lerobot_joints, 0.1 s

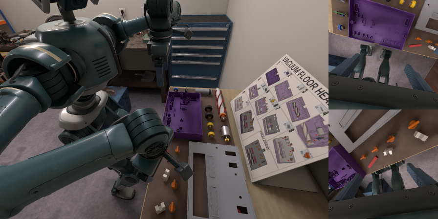R joints 90 81 -89 117 -74 81 -124, 370 -308 120, 0 31 -95, -36 -89 -29, 110. L joints 104 7 -78 98 -74 101 -86, 350 -46 245, 0 0 -100, 0 -100 0, 110. Torso joints 356. Base. Camera 430 -528 507, -13 74 -66, 99 14 -4
{"right_j1.pos": 90.2, "right_j2.pos": 81.4, "right_j3.pos": -89.0, "right_j4.pos": 117.2, "right_j5.pos": -74.4, "right_j6.pos": 80.8, "right_j7.pos": -124.4, "right_grip.pos": 100, "left_j1.pos": 103.9, "left_j2.pos": 7.1, "left_j3.pos": -78.0, "left_j4.pos": 97.9, "left_j5.pos": -74.1, "left_j6.pos": 101.3, "left_j7.pos": -86.1, "left_grip.pos": 100, "t1.pos": 355.6, "forward.pos": 0.0, "left.pos": 0.0, "turn_left.pos": 0.0}

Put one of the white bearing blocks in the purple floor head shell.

{"right_j1.pos": 100.3, "right_j2.pos": 77.7, "right_j3.pos": -100.0, "right_j4.pos": 116.9, "right_j5.pos": -75.7, "right_j6.pos": 80.7, "right_j7.pos": -122.7, "right_grip.pos": 100, "left_j1.pos": 103.8, "left_j2.pos": 7.0, "left_j3.pos": -77.7, "left_j4.pos": 97.8, "left_j5.pos": -74.2, "left_j6.pos": 101.6, "left_j7.pos": -86.1, "left_grip.pos": 100, "t1.pos": 355.1, "forward.pos": -0.2, "left.pos": 0.1, "turn_left.pos": 0.0}
